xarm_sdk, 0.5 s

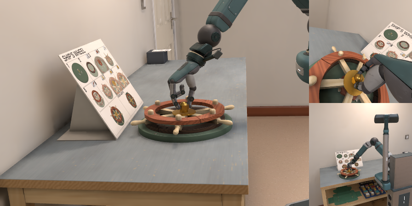R 538 404 72, -8 16 -98, 91 41 0, 10, tips 10 29 124, 17 64 125, 7 45 63. Base. Camera 341 1669 417, 22 -94 -25, -98 -21 -7
arm.set_servo_cartesian([538.4, 404.1, 72.2, -179.9, -10.3, 114.5])
arm.set_gripper_position(92)
arm.move_thumb(9.6, 29.1, 123.6)
arm.move_index(16.5, 64.4, 125.3)
arm.move_middle(6.5, 44.6, 62.6)
base.move(0.0, 0.0, 0.0)

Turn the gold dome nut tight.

arm.set_servo_cartesian([539.3, 402.6, 72.1, -180.0, -12.7, 111.4])
arm.set_gripper_position(0)
arm.move_thumb(25.6, 65.7, 107.0)
arm.move_index(21.9, 29.8, 108.2)
arm.move_middle(6.5, 44.1, 63.2)
